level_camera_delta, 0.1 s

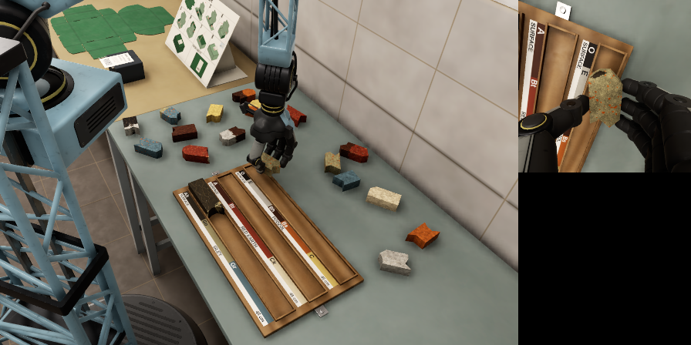R 58 800 895, 0 100 2, 67 -1 75, 39, tips 0 -32 176, 30 30 178, 0 31 179, -30 27 177. Base. Camera 889, 3 69 73, 100 -4 0

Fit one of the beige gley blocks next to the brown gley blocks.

R467500446499510501485t500507498i500496499m500493498r500499500 B500500500
